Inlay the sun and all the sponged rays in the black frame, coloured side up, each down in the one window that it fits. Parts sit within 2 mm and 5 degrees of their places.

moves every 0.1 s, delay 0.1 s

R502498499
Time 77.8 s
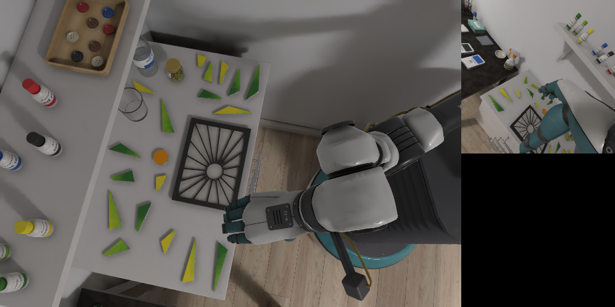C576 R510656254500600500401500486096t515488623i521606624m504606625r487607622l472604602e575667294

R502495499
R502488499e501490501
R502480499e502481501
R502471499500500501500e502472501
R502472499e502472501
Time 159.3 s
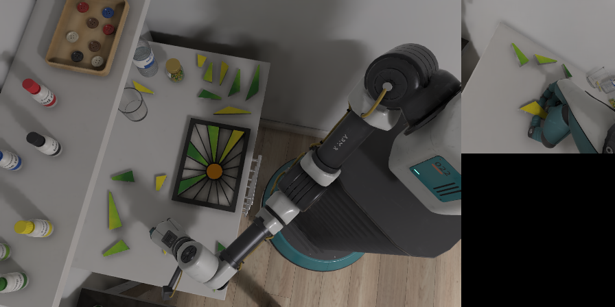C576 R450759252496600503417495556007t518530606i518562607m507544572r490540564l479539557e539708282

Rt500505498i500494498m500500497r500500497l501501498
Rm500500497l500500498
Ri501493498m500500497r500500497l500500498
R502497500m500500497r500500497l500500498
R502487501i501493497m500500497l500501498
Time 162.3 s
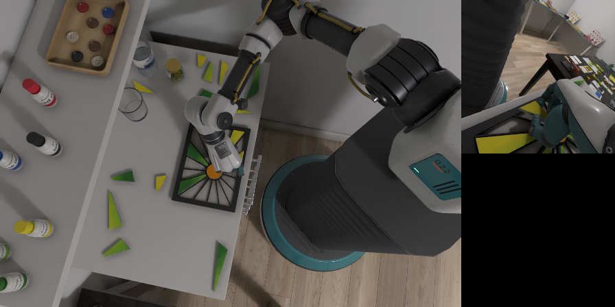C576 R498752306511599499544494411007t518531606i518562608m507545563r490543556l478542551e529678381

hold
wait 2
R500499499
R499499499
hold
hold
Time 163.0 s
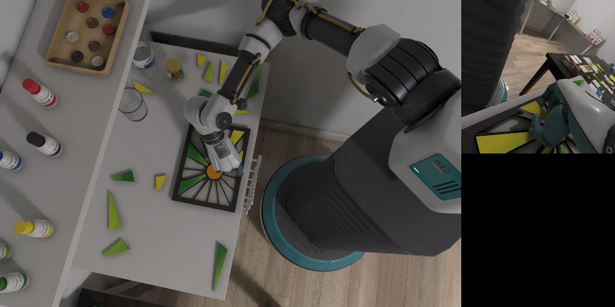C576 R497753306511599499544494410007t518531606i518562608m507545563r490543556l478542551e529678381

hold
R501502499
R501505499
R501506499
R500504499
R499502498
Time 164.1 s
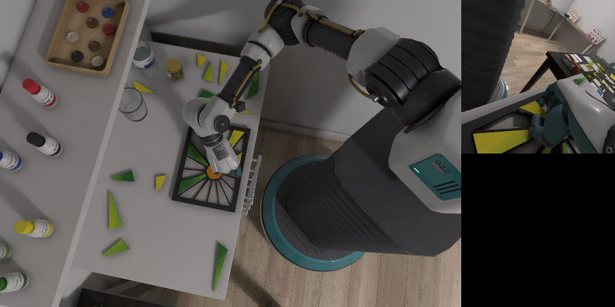C576 R496755306510599499544494410007t518531606i518562608m507545563r490543556l478542551e531683379

R501500499499500502500
R501500499499500502500t499503498i501494497
Rt499501499i500498499
Rt500499500i500501500
Rt500496501i500503500
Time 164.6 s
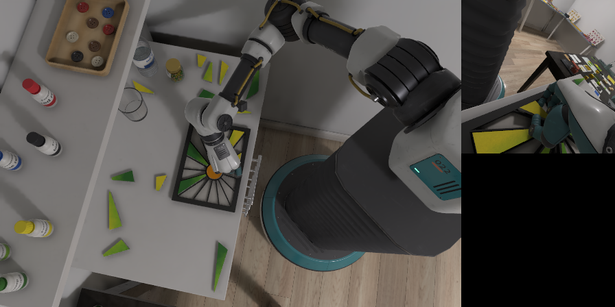C576 R496755306507600497544494410007t518531606i518562608m507545563r490543556l478542551e531682380

R500500499500500500500t500495500i500504500
hold
hold
Rt500497501
hold
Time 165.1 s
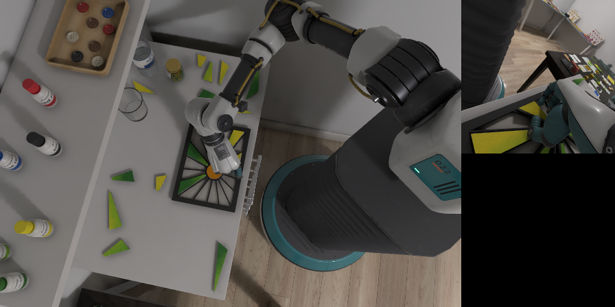C576 R496755305507600497544495410013t518528605i518566608m507545563r490543556l478542551e531682380

Rt500497502
Rt500497502
Rt499496502
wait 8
R500494500
R496488500
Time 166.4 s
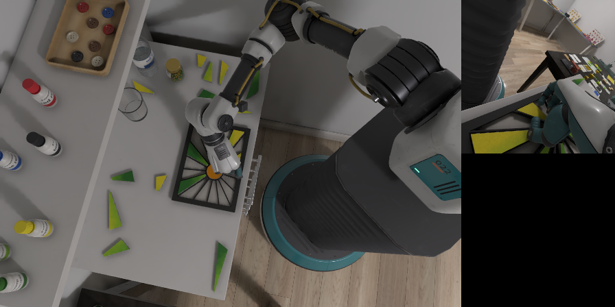C576 R496755306507600498544495410016t518525607i518567608m507545563r490543556l478542551e531680380

R481484500499502500500t500501500m500499502r500499502l500499501
R464484500499504501500t500503499m500499506r500498504l500499503
R449488501500506501500i500500499m500498507r500499503l501498505
R441493501500507501500m500499507r500499506l501497504
R437495501499508502500m500500505l501498505
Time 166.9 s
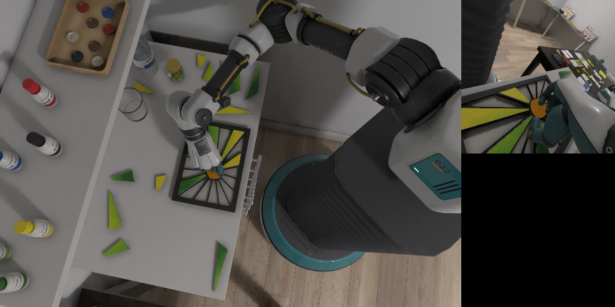C576 R477749307505600496537494407013t517527606i518566608m507543570r490541560l478540555e525683374

R438496501499507502500m500501504l500499504
R450496500500506502500r500500502
R464497499501504501500r500500502
R481498500
R494498500500501501500r500500502l501500501
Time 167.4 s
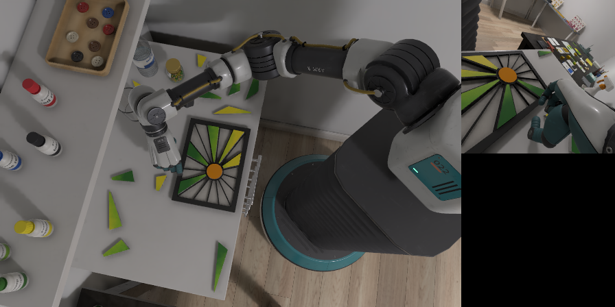C576 R454748307504600495529494405013t517527606i518567607m507544574r490541565l478539559e517691357

hold
hold
hold
hold
B500500499
Rr500499500 B497504491
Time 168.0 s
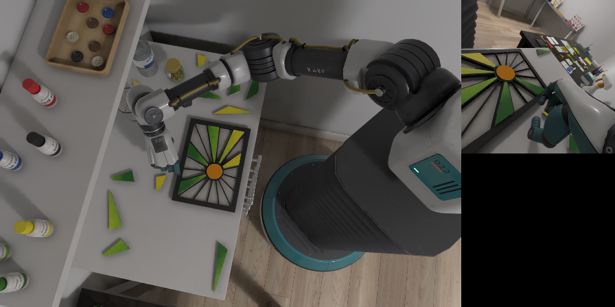C576 R454748307503600495529494404013t517527606i518567607m507544574r490541566l479539560e517691357

B492511476
B488519459
B484525446
B482529437
B481530433
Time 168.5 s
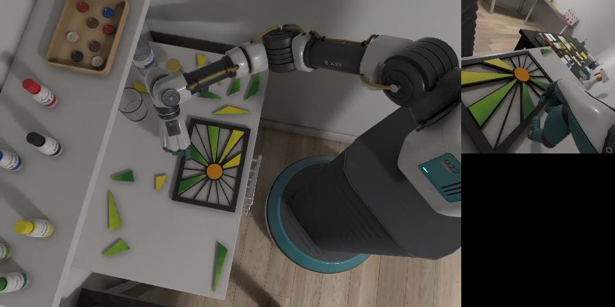C576 R471748327502600494513494401013t517527606i518567607m507544574r490540566l479539560e542691367

B482529435
B484526443
B487521454
B491514469
B496506486
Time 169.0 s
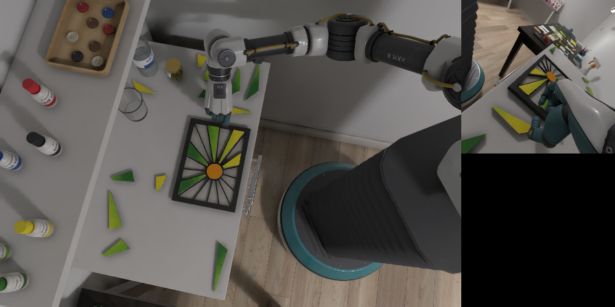C576 R495747345501600494495494400013t517527606i518567607m507544574r490540566l479539560e572691371

hold
hold
hold
R502497498501500500500
hold
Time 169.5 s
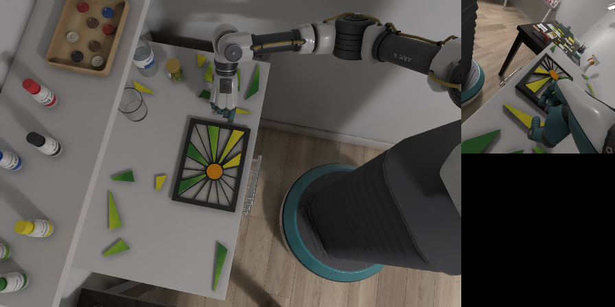C576 R495748347501600494493494400013t517527606i518567607m507544574r490540566l479539560e572691371

hold
hold
hold
hold
hold
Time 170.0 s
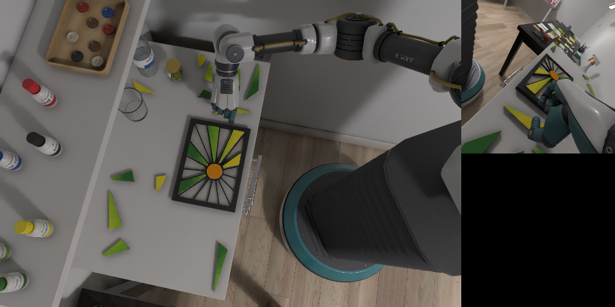C576 R496748346501600495493495400013t517527606i518567607m507544574r490540566l479539560e572691371

R502507503500503501500
R503515506500505501500
R504517507501504501500
R502512504
R501506501500501500500
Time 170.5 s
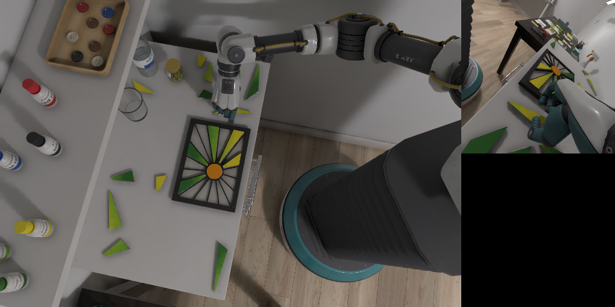C576 R496754349499600495488495401013t517527606i518567607m507544574r490540566l479539560e574693371

R501501499500501500500
hold
hold
hold
hold
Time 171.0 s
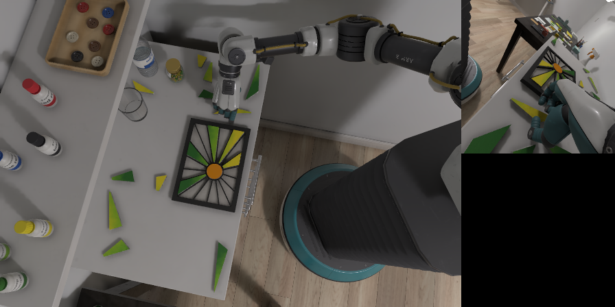C576 R496755349499600495488495401013t517527606i518567607m507544574r490540566l479539560e574693371

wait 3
R501502499
R501506499
R501508499
R500506499
R500503499
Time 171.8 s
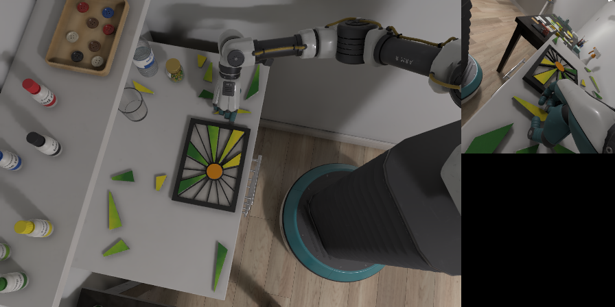C576 R497758349500600495488495401013t517527606i518567607m507544574r490540566l479539560e574694369

R501501499
hold
Rt500505500i500495500
hold
hold
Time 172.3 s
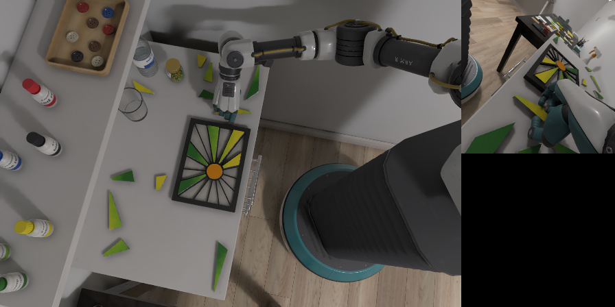C576 R497759349499600495488495401008t517530606i518563608m507544574r490540566l479539560e574695369

Ri500496500
Rt500499499i500498499
Rt501502498i501496498m500500498r500501498l500500498
Rt501504498i501495497m500500497r500500497
Rm500500497l501500497
Rt500506498i501493498m500500497r500500497
